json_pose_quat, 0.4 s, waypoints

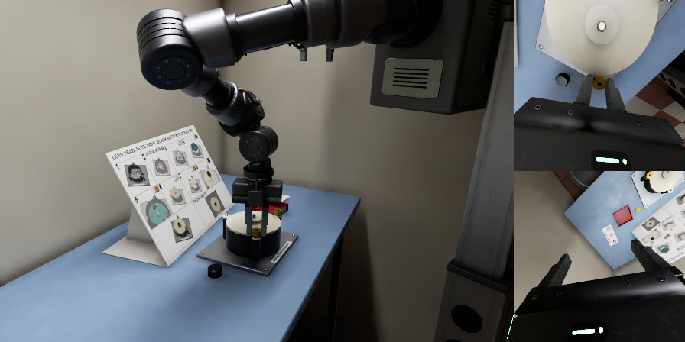R 457 -22 488, 0 0 -100, 0 100 0, 110. L 277 363 92, 0 0 -100, -73 -69 0, 24. Base. Camera -319 884 479, 72 -63 -29, -65 -76 2
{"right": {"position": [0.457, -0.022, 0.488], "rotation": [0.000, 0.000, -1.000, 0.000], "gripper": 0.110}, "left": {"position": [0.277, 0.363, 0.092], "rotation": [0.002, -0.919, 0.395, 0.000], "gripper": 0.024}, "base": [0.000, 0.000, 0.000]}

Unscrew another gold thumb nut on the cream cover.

{"right": {"position": [0.456, -0.022, 0.488], "rotation": [0.000, 0.001, -1.000, 0.000]}, "left": {"position": [0.276, 0.362, 0.093], "rotation": [0.001, -0.996, -0.088, -0.002], "gripper": 0.000}}
